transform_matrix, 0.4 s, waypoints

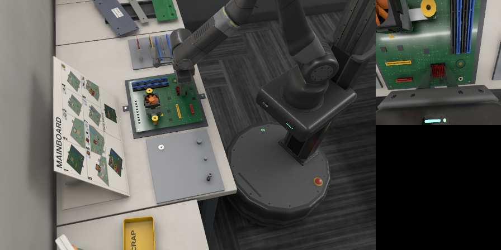R 420 -288 871, 1 0 -100, -42 -91 0, 31. Base. Camera 948 420 1882, -36 -45 -82, -79 61 1
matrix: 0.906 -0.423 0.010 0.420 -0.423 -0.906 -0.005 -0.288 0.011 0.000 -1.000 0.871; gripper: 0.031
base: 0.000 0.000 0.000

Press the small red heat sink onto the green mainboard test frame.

matrix: 0.906 -0.424 -0.002 0.419 -0.424 -0.906 0.002 -0.287 -0.003 -0.001 -1.000 0.872; gripper: 0.046
